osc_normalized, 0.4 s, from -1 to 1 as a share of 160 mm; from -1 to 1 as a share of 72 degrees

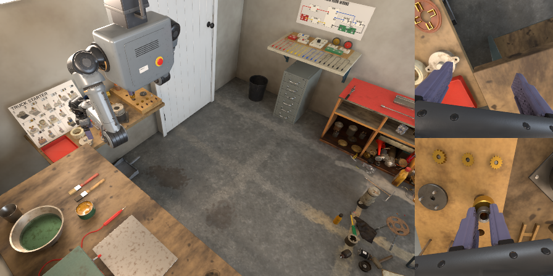R 498 -216 105, 0 0 -100, -26 97 0, 21. L 250 265 198, 0 0 -100, -87 50 0, 94. Base. Camera -979 651 1266, 44 -54 -72, -76 -64 1

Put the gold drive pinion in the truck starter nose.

[-0.137, 0.402, 0.327, -0.003, 0.000, 0.058, 1.00, 0.000, 0.000, 0.000, 0.000, 0.000, 0.000, -1.00, 0.000, 0.000, 0.000]
